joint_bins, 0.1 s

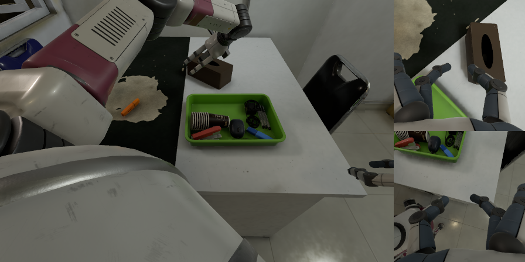R joints 142 28 34 113 -41 -10 63, 586 -57 189, 29 58 -76, 90 -44 0, 41, tips 0 -30 144, 23 103 129, 0 29 146, -23 103 129. L joints 119 36 43 55 82 74 20, 713 566 172, 9 64 -76, 100 -3 8, 33, tips 0 26 145, 23 -102 129, 0 -24 146, -23 -102 129. Torso joints 152. Camera 173 57 540, 46 48 -75, 72 -69 0

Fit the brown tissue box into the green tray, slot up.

128 128 128 128 128 128 128 85 128 128 128 128 128 128 128 128 128 128 128 128 128 128 128 128 128 128 128 68 128 128 128 128 128 128 128 127 128 128 128 128 128
